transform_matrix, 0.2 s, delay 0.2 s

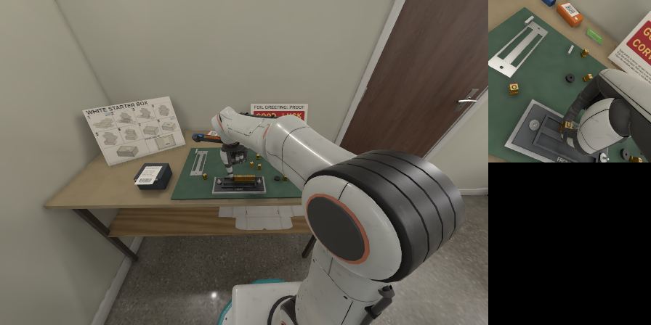R 566 191 79, -21 1 -98, 97 -11 -21, 0, tips 16 52 176, 23 82 177, 10 64 89, -14 61 79, -31 59 72. Base. Head -3 40. Camera 26 153 590, 77 -3 -64, -4 -100 0
matrix: 0.108 0.972 -0.208 0.566 0.994 -0.107 0.014 0.191 -0.008 -0.209 -0.978 0.079; gripper: 0.000; thumb: 0.016 0.052 0.176; index: 0.023 0.082 0.177; middle: 0.010 0.064 0.089; ring: -0.014 0.061 0.079; little: -0.031 0.059 0.072
base: 0.000 0.000 0.000
head: -0.044 0.697

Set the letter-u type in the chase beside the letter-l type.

matrix: 0.236 0.958 -0.165 0.566 0.971 -0.225 0.081 0.188 0.040 -0.179 -0.983 0.074; thumb: 0.018 0.064 0.172; index: 0.025 0.069 0.173; middle: 0.009 0.064 0.089; ring: -0.015 0.060 0.080; little: -0.030 0.059 0.073
